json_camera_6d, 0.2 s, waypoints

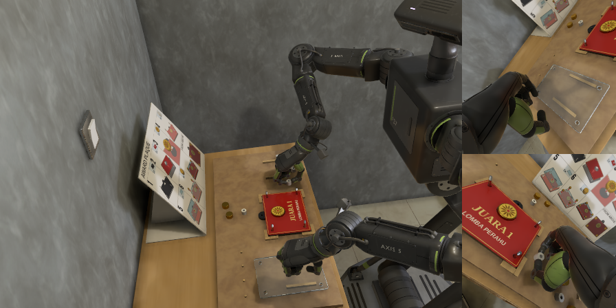R 193 101 1437, 10 80 59, -98 18 -7, 3, tips 18 34 105, 18 60 107, 7 43 69, -10 40 61, -21 39 55. L 172 290 1067, 12 79 60, 92 14 -36, 17, tips 17 -24 107, 17 -69 107, 6 -44 74, -10 -40 66, -22 -39 59. Base. Camera 992, -11 -80 -59
{"right": {"position": [0.193, 0.101, 1.437], "rotation": [0.160, 0.576, -0.802, -0.982, 0.178, -0.067], "gripper": 0.003, "thumb": [0.018, 0.034, 0.105], "index": [0.018, 0.060, 0.107], "middle": [0.007, 0.043, 0.069], "ring": [-0.010, 0.040, 0.061], "little": [-0.021, 0.039, 0.055]}, "left": {"position": [0.172, 0.290, 1.067], "rotation": [0.364, -0.598, 0.714, 0.924, 0.136, -0.357], "gripper": 0.017, "thumb": [0.017, -0.024, 0.107], "index": [0.017, -0.069, 0.107], "middle": [0.006, -0.044, 0.074], "ring": [-0.010, -0.040, 0.066], "little": [-0.022, -0.039, 0.059]}, "base": [0.000, 0.000, 0.000]}

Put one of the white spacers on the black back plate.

{"right": {"position": [0.205, 0.088, 1.395], "rotation": [-0.066, 0.601, -0.796, -0.992, 0.044, 0.115], "gripper": 0.000, "thumb": [0.018, 0.037, 0.104], "index": [0.019, 0.056, 0.106], "middle": [0.007, 0.043, 0.066], "ring": [-0.010, 0.041, 0.057], "little": [-0.021, 0.040, 0.053]}, "left": {"position": [0.172, 0.290, 1.067], "rotation": [0.371, -0.599, 0.709, 0.922, 0.145, -0.359], "gripper": 0.018, "thumb": [0.017, -0.025, 0.107], "index": [0.017, -0.069, 0.108], "middle": [0.006, -0.044, 0.074], "ring": [-0.010, -0.040, 0.065], "little": [-0.022, -0.039, 0.059]}, "base": [0.000, 0.000, 0.000]}
